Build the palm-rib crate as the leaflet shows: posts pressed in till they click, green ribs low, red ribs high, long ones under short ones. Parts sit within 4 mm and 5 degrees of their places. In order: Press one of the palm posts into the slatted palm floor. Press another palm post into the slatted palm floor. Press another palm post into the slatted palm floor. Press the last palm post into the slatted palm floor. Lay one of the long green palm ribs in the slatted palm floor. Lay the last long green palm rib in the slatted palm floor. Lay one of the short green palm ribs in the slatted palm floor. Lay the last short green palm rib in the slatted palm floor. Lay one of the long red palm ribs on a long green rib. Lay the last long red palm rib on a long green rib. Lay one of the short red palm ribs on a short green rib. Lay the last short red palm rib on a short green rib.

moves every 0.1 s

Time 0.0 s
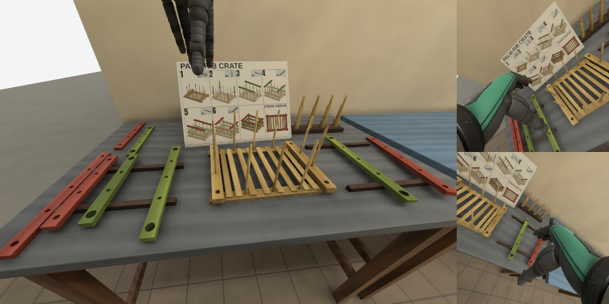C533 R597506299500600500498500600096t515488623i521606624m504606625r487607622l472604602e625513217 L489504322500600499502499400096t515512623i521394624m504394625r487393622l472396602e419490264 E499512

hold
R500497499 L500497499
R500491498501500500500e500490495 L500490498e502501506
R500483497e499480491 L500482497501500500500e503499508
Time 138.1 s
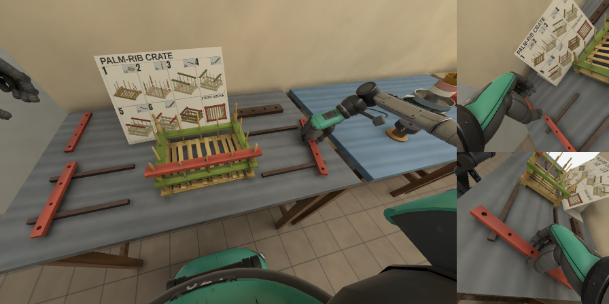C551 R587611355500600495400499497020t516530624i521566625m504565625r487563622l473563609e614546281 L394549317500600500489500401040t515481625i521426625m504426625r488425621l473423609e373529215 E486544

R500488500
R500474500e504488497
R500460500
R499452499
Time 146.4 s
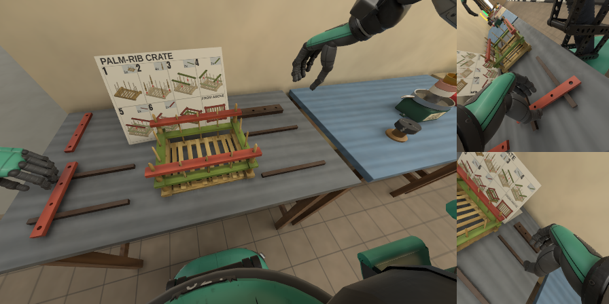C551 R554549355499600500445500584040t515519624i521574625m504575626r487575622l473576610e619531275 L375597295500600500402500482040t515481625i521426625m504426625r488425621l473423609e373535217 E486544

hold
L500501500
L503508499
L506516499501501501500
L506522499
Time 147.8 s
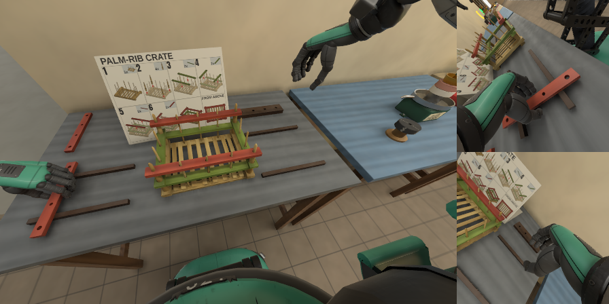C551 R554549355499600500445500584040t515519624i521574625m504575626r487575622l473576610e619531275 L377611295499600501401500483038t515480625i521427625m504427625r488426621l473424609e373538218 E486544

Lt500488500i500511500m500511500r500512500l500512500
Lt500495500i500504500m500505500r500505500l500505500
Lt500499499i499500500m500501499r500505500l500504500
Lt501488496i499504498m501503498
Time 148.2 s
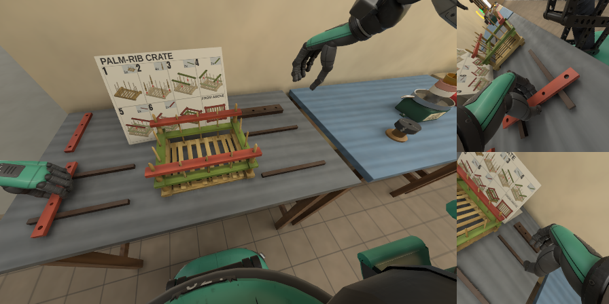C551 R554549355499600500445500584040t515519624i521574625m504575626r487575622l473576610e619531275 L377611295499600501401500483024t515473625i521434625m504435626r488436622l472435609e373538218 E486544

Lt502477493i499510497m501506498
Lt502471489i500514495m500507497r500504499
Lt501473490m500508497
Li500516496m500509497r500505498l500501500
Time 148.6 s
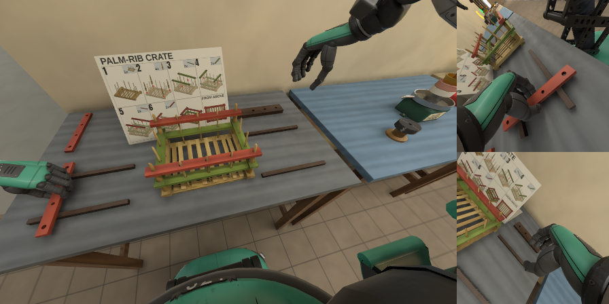C551 R554549355499600500445500584040t515519624i521574625m504575626r487575622l473576610e619531275 L377611295499600501401500483020t516470624i521434625m504436625r487438622l472438609e373538218 E486544

hold
Li499516495
hold
L503494500
L508485501501499500500
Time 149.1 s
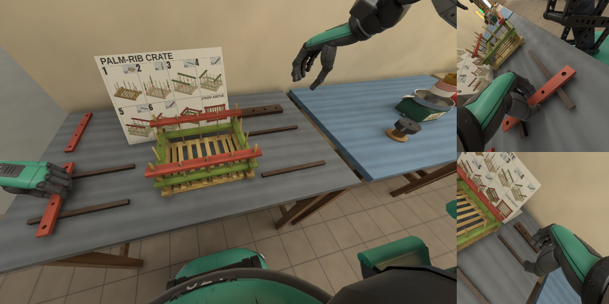C551 R554549355499600500445500584040t515519624i521574625m504575626r487575622l473576610e619531275 L378610295499600501401500483020t516470624i520434625m504436625r487439621l472438609e373538218 E486544

L518476503501498500500
L531471505500498500500
L541468507500497499500
L545467507500496499500t500473490i500515495
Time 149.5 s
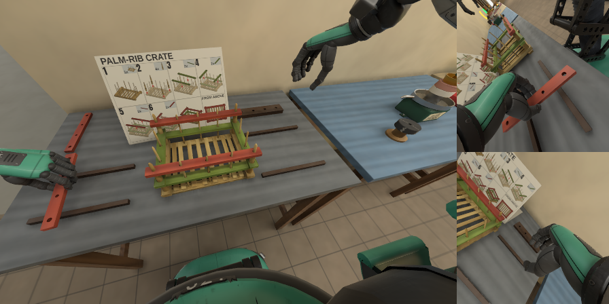C551 R554549355499600500445500584040t515519624i521574625m504575626r487575622l473576610e619531275 L389599297499600502402500480020t516470624i520434625m504436625r487439621l472438609e373535214 E486544

L546466507500496499500
L546466507500497500500
L545466508500497500500
L546467507500497499500
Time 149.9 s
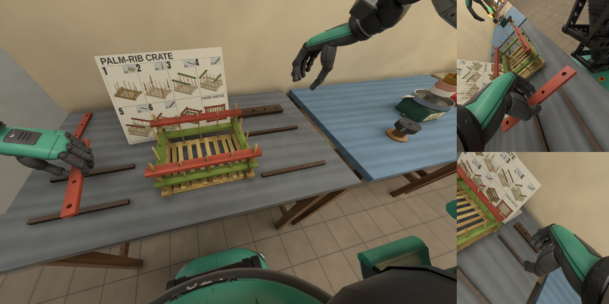C551 R554549355499600500445500584040t515519624i521574625m504575626r487575622l473576610e619531275 L406586300499600502403499475020t516470624i521434625m504436625r487439621l472438609e373534215 E486544

L546467507501496499500t499473489e500493513
L546466507501496499500e501492517
L545466507500496499500e501492520
L545467507500497499500
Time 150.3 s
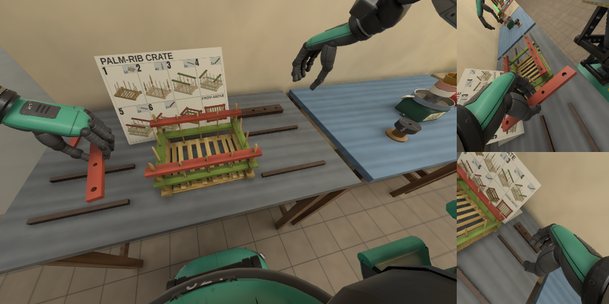C551 R554549355500600500445500584040t515519624i521574625m504575626r487575622l473576610e619531275 L428570303500600502405500469020t516470624i521434625m504436625r487438621l472438609e373531222 E486544

L544467508500497499500
L543468507500497499500
L537473506500497500500
L529479504501498500500
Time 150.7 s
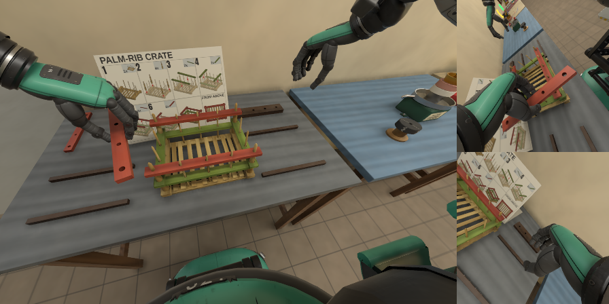C551 R554549355499600500445500584040t515519624i521574625m504575626r487575622l473576610e619531275 L444558306500600502406500466020t516470624i521434625m504436625r487438621l472438609e375527234 E486544

L518487502t498473490m501508497r501504499
L507494501500499499500
hold
hold
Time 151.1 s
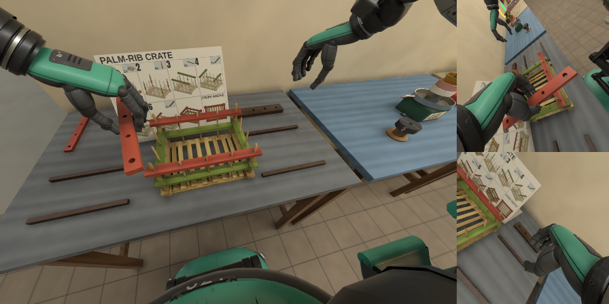C551 R554549355499600500445500584040t515519624i521574625m504575626r487575622l473576610e619531275 L450554307500600502407501464020t515471624i521435625m504436625r487438622l472438609e376526237 E486544

hold
hold
B500501499
B502508490
L500500499 B506520473
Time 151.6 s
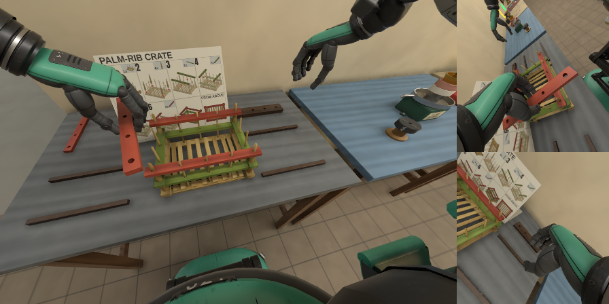C551 R554549355499600500445499584040t515519624i521574625m504575626r487575622l473576610e618531275 L450554307500600502407501464020t515471624i521435625m504436625r487438622l472438609e376526237 E486544

B511534455
B515543443
R494499500500499499500 B516546439
B515542443
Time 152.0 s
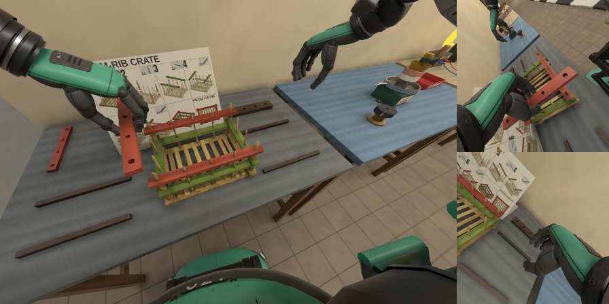C551 R554549355500600500445500583040t515519624i521574625m504575626r487575622l473576610e620531275 L450554307500600502407501464020t515471624i521435625m504436625r487438622l472438609e377526237 E486544

B512534453
R505501501 B507522469
hold
hold
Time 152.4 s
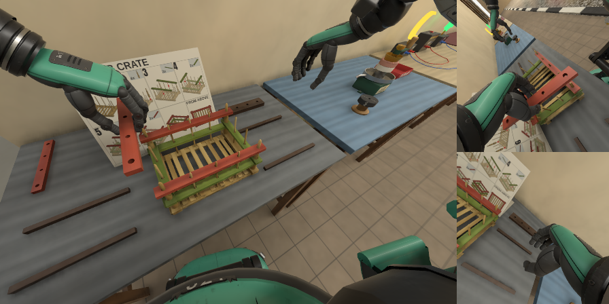C551 R554549355500600500444500583040t515519624i521574625m504575626r487575622l473576610e620531275 L450554307500600502407501464020t515471624i521435625m504436625r487438622l472438609e377526236 E486544

hold
hold
hold
hold
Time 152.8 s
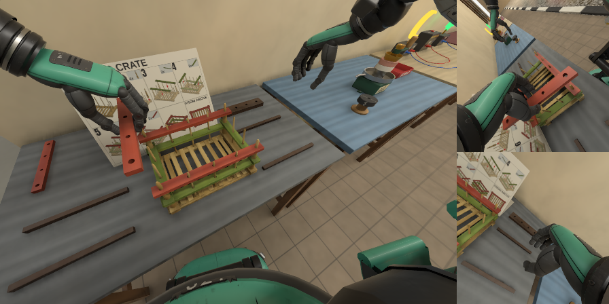C551 R554549355500600500444500583040t515519624i521574625m504575626r487575622l473576610e619531275 L450554307500600502407501464020t515471624i521435625m504436625r487438622l472438609e376526237 E486544

Lt500473490r501506498
hold
hold
hold
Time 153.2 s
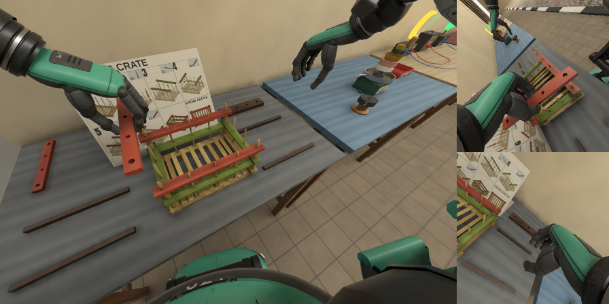C551 R554549355500600500444500583040t515519624i521574625m504575626r487575622l473576610e619531275 L450554307500600502407501464020t515471624i521435625m504436625r488438622l472438609e376526237 E486544

L501510500
L502520501
L503529501
L503533501
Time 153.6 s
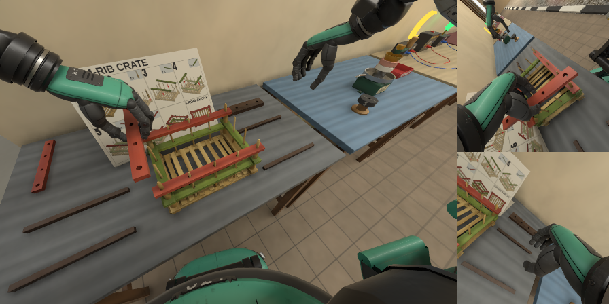C551 R554549355500600500444500583040t515519624i521574625m504575626r487575622l473576610e619531275 L451561307500600502407501464020t515471624i521435625m504436625r488438622l472438609e376528237 E486544

L502528500501500500500
L500519500
L499511500
L500506500
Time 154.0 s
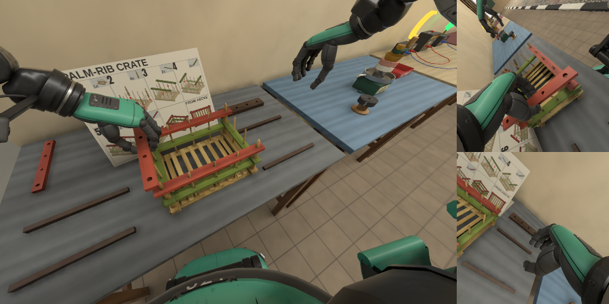C551 R554549355500600500444500583040t515519624i521574625m504575626r487575622l473576610e619531275 L452570307500600503407501464020t515471624i521435625m504436625r488438622l472438609e376531236 E486544

hold
hold
hold
L502500501499498500500
L503501503499496500500
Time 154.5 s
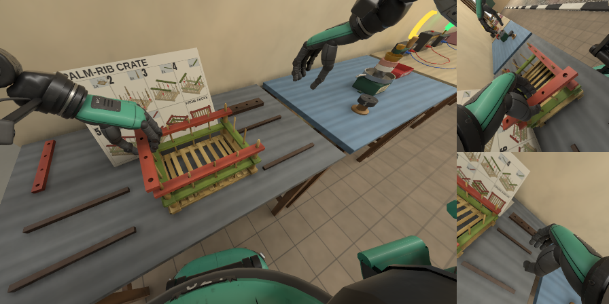C551 R554549355500600500444500583040t515519624i521574625m504575626r487575622l473576610e619531275 L452571308500600502407501463020t515471624i521435625m504436625r488438622l472438609e376531236 E486544

L502505502
L501509500500498500500
L500512500
L500511500
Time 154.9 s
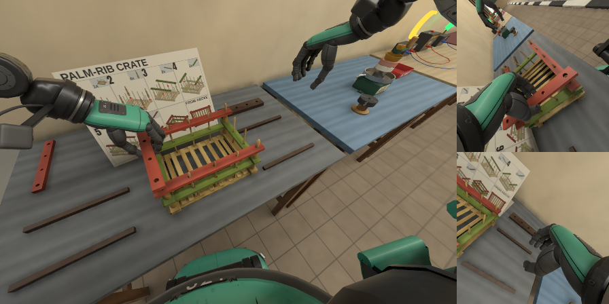C551 R554549355500600500444500583040t515519624i521574625m504575626r487575622l473576610e619531275 L452575308500600502408500460020t515471624i521435625m504436625r488438622l472438609e376532236 E486544

L500507499t501473490m500507497
hold
hold
L500499500
L500500500
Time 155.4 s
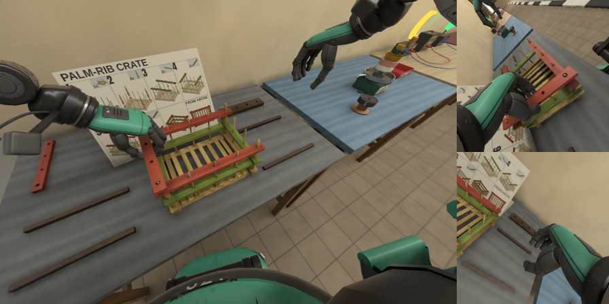C551 R554549355500600500444500583040t515519624i521574625m504575626r487575622l473576610e619531275 L452577308500600502408500460020t515471624i521435625m504436625r488438622l472438609e376533236 E486544

L500505500
L500510500e500499500
L500511500
L500509500
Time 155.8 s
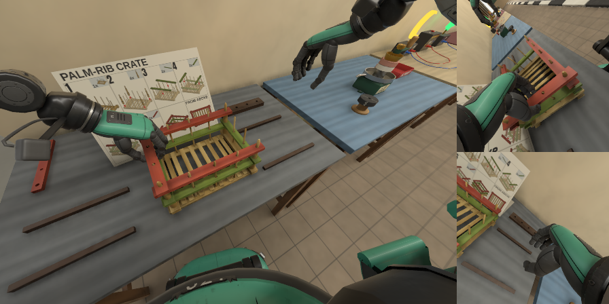C551 R554549355500600500444500583040t515519624i521574625m504575626r487575622l473576610e619531275 L453580308500600502408501460020t515471624i521435625m504436625r488438622l472438609e376533236 E486544

L500506499
L500503499
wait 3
Lt500486496i500507498m500504499r500503499
L500502500t499500500i500501500m500501500r500501500
L500501500t500501500i500499500m500499500r500499500l500499500
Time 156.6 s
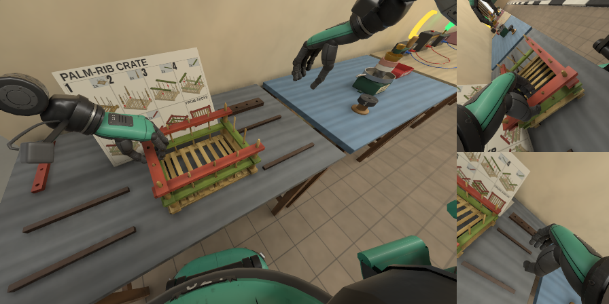C551 R554549355500600500444500583040t515519624i521574625m504575626r487575622l473576610e619531275 L453581308500600502408501460023t515473625i521434625m504436625r488438622l472438609e376533236 E486544

L499499500t500501500i500498500m500498500r500498500l500498500
L499492499500496500500t500501500i500498500m500497500r500497500l500497500
L499483499500492500500t500502500i500497500m500497500r500497500l500496500
L498476500500487500500t500508500i500492500m500492500r500490500l500488500
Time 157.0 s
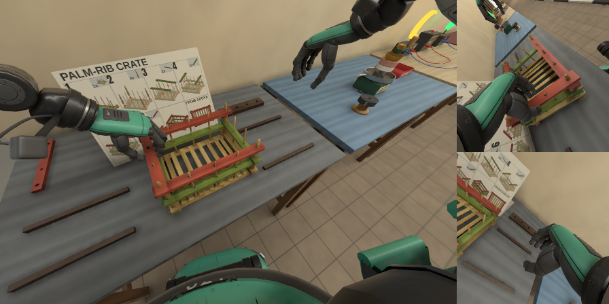C551 R554549355500600500444500583040t515519624i521574625m504575626r487575622l473576610e619531275 L452576308500600502412500453028t515475625i521431625m504432625r488434622l472434609e376532235 E486544

L495474500500484499500i500493500r500490500l500488500
L491477501500482499500t500505500i500497500
L486483502500481500500
L481491503500481500500
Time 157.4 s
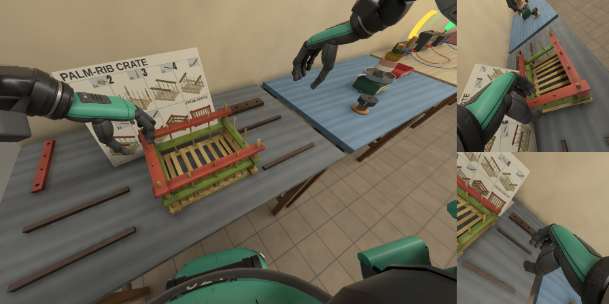C551 R554549355500600500444500583040t515519624i521574625m504575626r487575622l473576610e619531275 L448568309500600502428501431040t515481625i521426625m504426625r488425622l472424609e375529231 E486544

L477497504500481500500
L475501504500481500500
L474503504500482500500
L473504504500482500500
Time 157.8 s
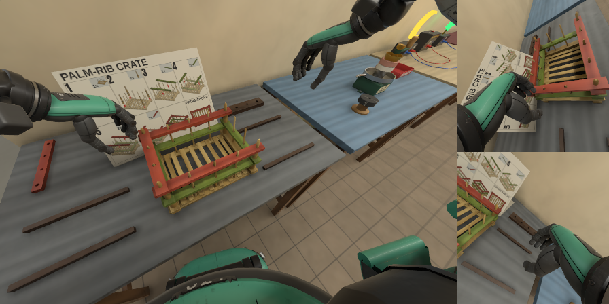C551 R554549355500600500444500583040t515519624i521574625m504575626r487575622l473576610e619531275 L437569311500600501449501414040t515481625i521426625m504426625r488425622l472423609e373530224 E486544

L473504504500481500500i500499500
L473504504500481500500
L473505505500481500500
L473505505500481500500
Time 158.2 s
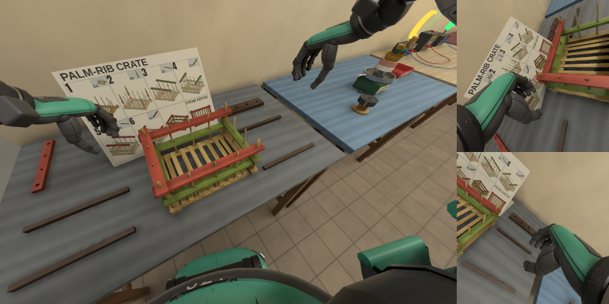C551 R554549355500600500444500583040t515519624i521574625m504575626r487575622l473576610e619531275 L427570312500600501472501404041t515481625i521425625m504426625r488425622l472423609e373530218 E486544

L473504504500481500500
L473504504500481500500
L473504504500482500500
L473504504500482500500
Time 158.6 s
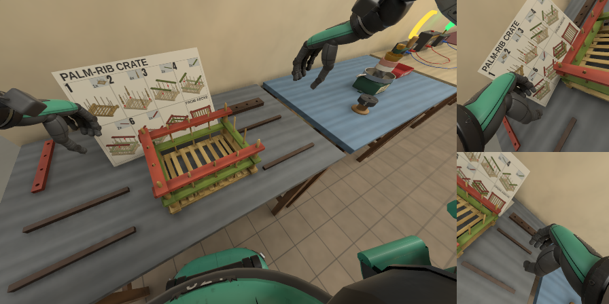C551 R554549355500600500444500583040t515519624i521574625m504575626r487575622l473576610e619531275 L415572314500600501499501400041t515481625i521425625m504426625r488425622l472423609e373531215 E486544

L473504504500481500500
L473504505500481500500
L473504505500481500500
L474504504500481500500
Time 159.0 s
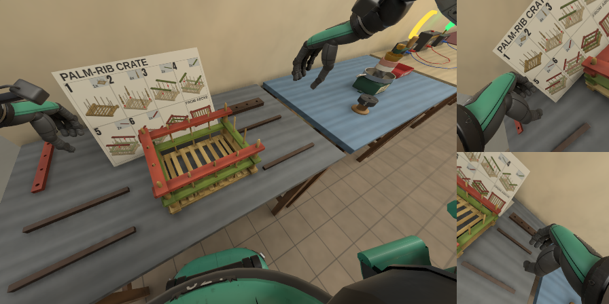C551 R554549355500600500444500583040t515519624i521574625m504575626r487575622l473576610e619531275 L402574316500600501530501405041t515481625i521425625m504426625r488425622l472423609e373531215 E486544

L474504504499481501500e499496505
L473504504499481501500
L473503505500481500500
L474506504500482500500
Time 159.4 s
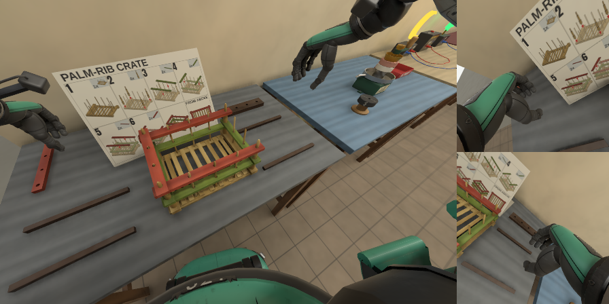C551 R554549355500600500444500583040t515519624i521574625m504575626r487575622l473576610e619531275 L391576318500600500556500417041t515481625i521425625m504426625r488425622l472423609e373531217 E486544

L473505504500482500500
L473504504500481500500
L473503505500481500500
L473504505500481500500
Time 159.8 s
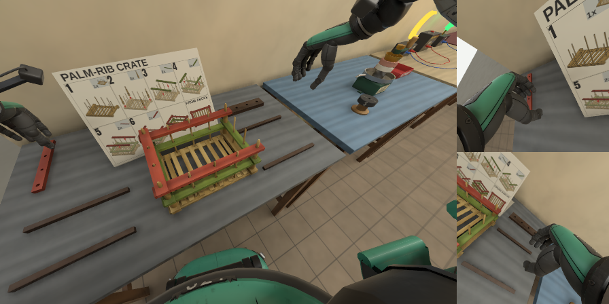C551 R554549355500600500444500583040t515519624i521574625m504575626r487575622l473576610e619531275 L379578320500600499576500435041t515481625i521425625m504426625r488425622l472423609e373531221 E486544

L474505504500481500500
L474504504500481501500
L473504504500481501500
L473504504501481500500
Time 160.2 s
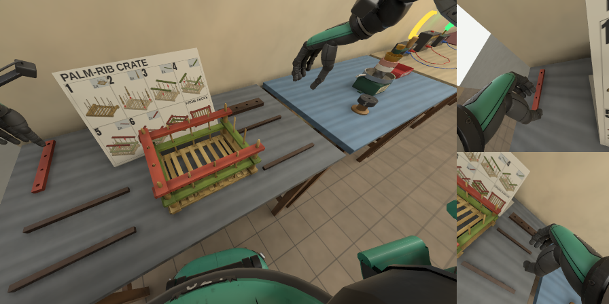C551 R554549355500600500444500583040t515519624i521574625m504575626r487575622l473576610e619531275 L368580322500600500591500459041t515481625i521425625m504426625r488425622l472423609e374532227 E486544

L473504504501482500500
L473504504500482500500
L474504505500481500500
L474504505500481500500e505498520
